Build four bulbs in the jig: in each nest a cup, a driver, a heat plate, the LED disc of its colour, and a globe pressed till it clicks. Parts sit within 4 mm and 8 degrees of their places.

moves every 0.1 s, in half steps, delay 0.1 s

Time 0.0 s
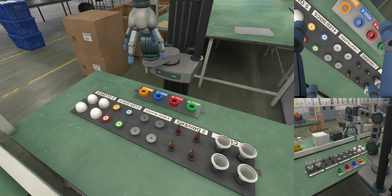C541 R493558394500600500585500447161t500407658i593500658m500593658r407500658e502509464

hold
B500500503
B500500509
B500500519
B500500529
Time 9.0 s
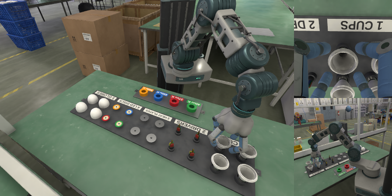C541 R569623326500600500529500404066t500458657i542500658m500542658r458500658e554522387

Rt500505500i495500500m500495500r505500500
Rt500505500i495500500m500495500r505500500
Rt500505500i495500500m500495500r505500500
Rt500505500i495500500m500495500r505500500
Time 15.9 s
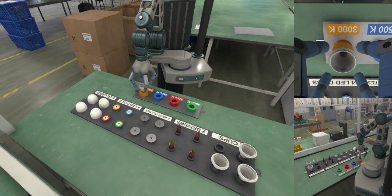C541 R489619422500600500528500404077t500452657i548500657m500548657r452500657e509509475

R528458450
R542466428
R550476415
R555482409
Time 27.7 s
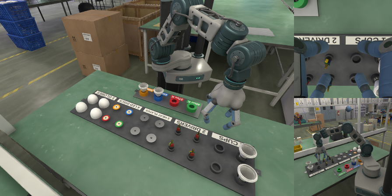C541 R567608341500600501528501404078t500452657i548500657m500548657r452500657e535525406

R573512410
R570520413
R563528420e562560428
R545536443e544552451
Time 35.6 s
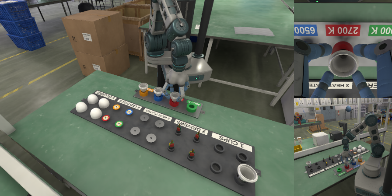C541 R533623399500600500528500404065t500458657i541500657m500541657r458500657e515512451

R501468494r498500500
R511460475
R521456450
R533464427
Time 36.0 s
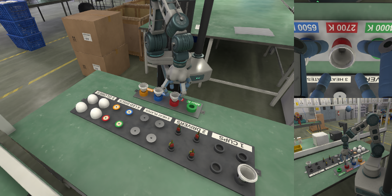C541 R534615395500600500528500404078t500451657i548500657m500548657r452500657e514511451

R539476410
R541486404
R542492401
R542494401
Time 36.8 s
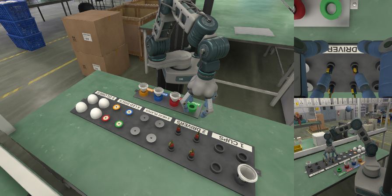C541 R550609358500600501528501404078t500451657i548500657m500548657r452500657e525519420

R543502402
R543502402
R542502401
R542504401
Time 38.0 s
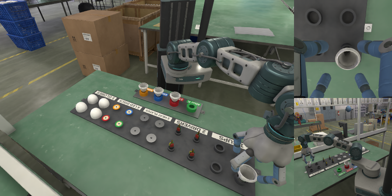C541 R576615299500600501528501404078t500451657i548500657m500548657r452500657e556553367

hold
hold
hold
hold
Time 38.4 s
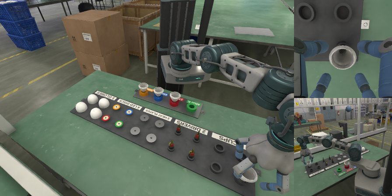C541 R577617296500600500528500404078t500451657i548500657m500548657r452500657e558555366

hold
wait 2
R499500498
hold
hold
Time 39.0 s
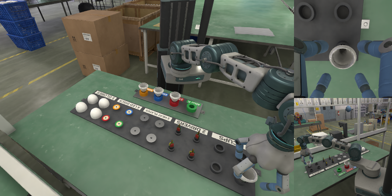C541 R577617296500600500528500404078t500451657i548500657m500548657r452500657e558555366

hold
R500512500t500504500i495500500m500496500r504500500
R498526501
R498530501t500504500i495500500m500496500r504500500
R498524501t500504500i495500500m500496500r504500500
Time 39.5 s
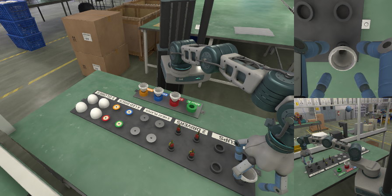C541 R577621296500600500528500404072t500455657i545500657m500545657r455500657e558556366

R500512500t500504500i495500500m500496500r504500500
Rt500504500i495500500m500496500r504500500
Rt500504500i495500500m500496500r504500500
Rt500504500i495500500m500496500r504500500
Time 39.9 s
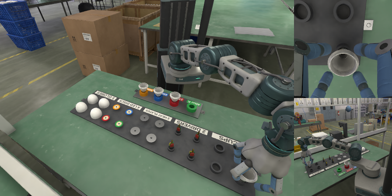C541 R576623296500600500528500404063t500459657i540500657m500541657r459500657e558557366

R500500500t500504500i495500500m500496500r504500500
Rt500504500i495500500m500496500r504500500
Ri501500500m500496500r499500500
Rt500501500i497500499m500497500r502500500
Rt500504499i490500497m500492498r509500498
Rt500508497i484500494m500486495r515500495
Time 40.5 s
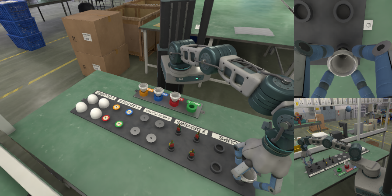C541 R577623296500600500528500404054t500464657i535500657m500537658r462500657e558557366

Rt500509497i484500495m500485495r515500495
Ri485500495
R500496500
R500484500i486500495
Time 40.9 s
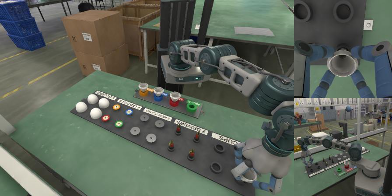C541 R576623296500600500528500404052t500465657i533500657m500535657r463500657e558557366

R498468501m500486495
R497454510
R495450521e491452519
R488456548
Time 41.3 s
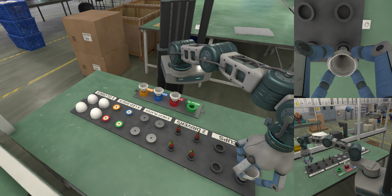C541 R576617297500600500528500404052t500465657i533500657m500535657r464500657e558554367

R482470577
R474480598
R473486603
R476492606
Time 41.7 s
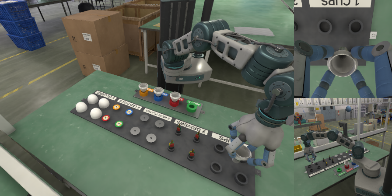C541 R573610311500600499528499404052t500465657i533500657m500535657r464500657e549538379

R476494606
R474496605
R476498604e456462583
R476498604
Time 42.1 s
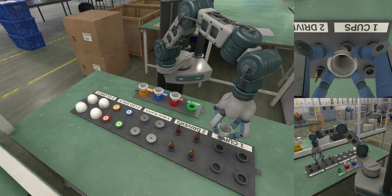C541 R567609333500600499528499404052t500465657i533500657m500535657r464500657e540524398

R474500605
R474502605
R474502605
R474504605
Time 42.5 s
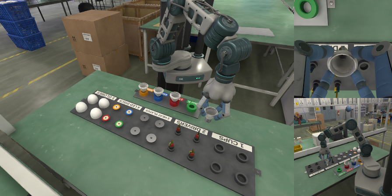C541 R562609356500600499528499404052t500465657i533500657m500535657r464500657e531517416

R476508604
R477514598
R479520587
R484528561
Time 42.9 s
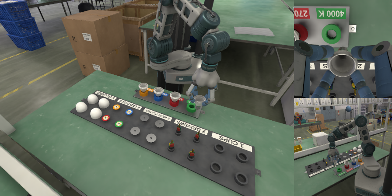C541 R556612380500600499528499404052t500465657i533500657m500535657r464500657e522511435

R493532532
R498522511
hold
hold
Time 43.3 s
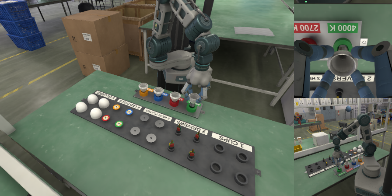C541 R555617386500600500528500404052t500465657i533500657m500535657r464500657e522511437

hold
hold
R500504500
R500508500i487499495m499486495r514499495
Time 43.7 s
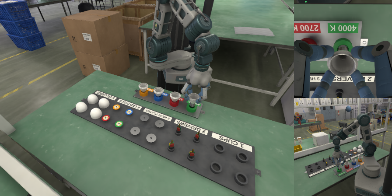C541 R554617386500600500528500404052t500465657i533500657m500535657r464500657e522511436

R500510500
R502512499
R502512499
R500510500i487499495m499486495r514499495
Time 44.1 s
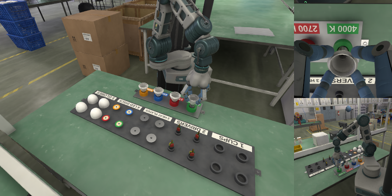C541 R555619386500600500528500404052t500465657i533500657m500535657r464500657e523511435

R498510501i487499495m499486495r514499495
R500510500i487499495m499486495r514499495
R502510499i487499495m499486495r514499495
R500510500i487499495m499486495r514499495
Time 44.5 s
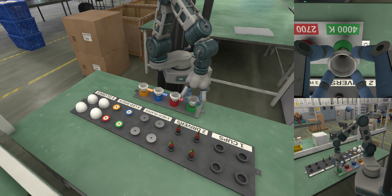C541 R555622386500600500528500404052t500465657i533500657m500535657r464500657e524512434

R498510501i487499496m499486495r514499496
R500510500i487499496m499486495r514499496
Ri487499496m499486495r514499496
Ri487498495m499486495r514498495
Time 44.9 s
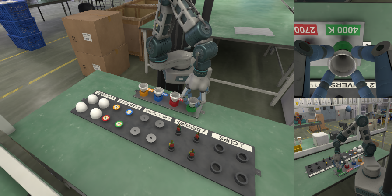C541 R555623386500600500528500404051t500465657i533500657m500535657r464500657e524512433

Ri486498495m499487495r514498495
Ri486498495m499487495r514498495
Ri487498495m499487495r514498495
Ri487498495m499487495r514498495
R500502500t500504499i493499498m499493498r507499498
Rt500501500i500500501m500500501r499500500
Rt500498500i502500500m500502500r498500500
Rt500496500i504500500m500504500r496500500
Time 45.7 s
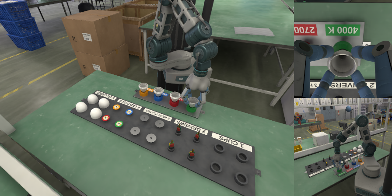C541 R555623386500600500528500404053t500464657i534500657m500536657r463500657e524512433

R500498500t500489500i513500499m500510499r490500500
R500490500t500489500i513500500m500511500r489500500
R500478500r493500500
R500462500i504500500
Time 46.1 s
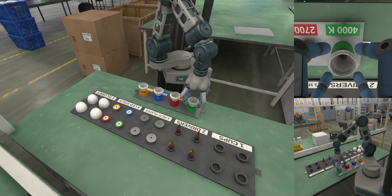C541 R555622386500600500528500404074t500453657i546500657m500546657r453500657e523512434

R500464500
R500480500
hold
hold
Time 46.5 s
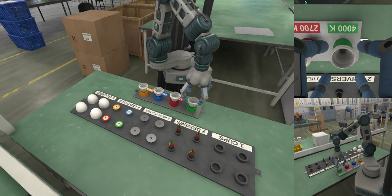C541 R555616386500600500528500404078t500452657i548500657m500548657r452500657e522511436

hold
hold
R494484492t500511500i489500500m500489500r511500500
R488470479
R471468457t500511500i488500500m500489500r511500500
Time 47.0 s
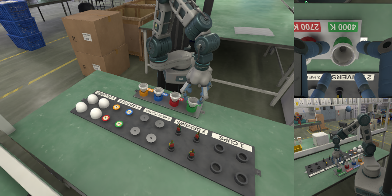C541 R553613385500600500528500404063t500460657i541500657m500541657r459500657e521510437

R456476433t500511500i488500500m500489500r511500500
R448488417t500511500i489500500m500489500r511500500
R445496414t500511500i488500500m500489500r511500500
R444502412t500500501i498500500m500499500r501500500e496526446
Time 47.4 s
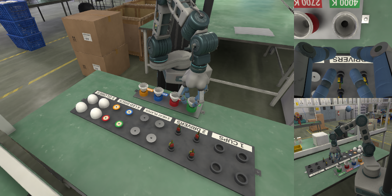C541 R543610368500600500528500404037t500473657i528500657m500529657r472500657e521512429

R444508415t500503499i493500498m500494498r506500498e493530443
R445516421t500504500i496500500m500496500r504500500e496524439
R453524425m500496501r503500501e496524439
R470532448i499500501m500498501r502500501
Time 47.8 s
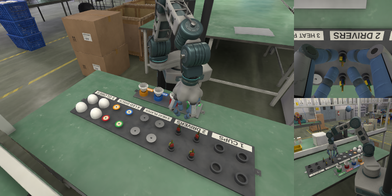C541 R533612353500600501528501404029t500476657i523500657m500524657r476500656e520517419

R481532474t500502499i496500499m500497499r503500499
R495520489t500506497i490500496m500490496r510500496
Rt500499500i501500500m500499500r501500500
R501500502
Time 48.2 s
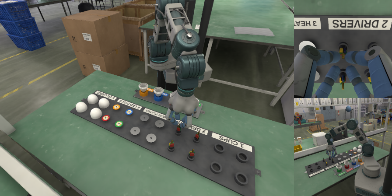C541 R529617347500600500528500404019t500481655i517500655m500519655r481500655e519521411

Rt500497502m500504502r496500502
hold
hold
R500514500t500505500i496500500m500496500r504500500
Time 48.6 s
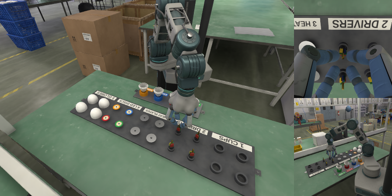C541 R529617348500600500528500404025t500478657i522500657m500522657r478500657e519521412

R501528502
R501530502t500505500m500495500r504500500
R500522500t500505500i496500500m500496500r504500500
R498512501t500505500i496500500m500496500r504500500
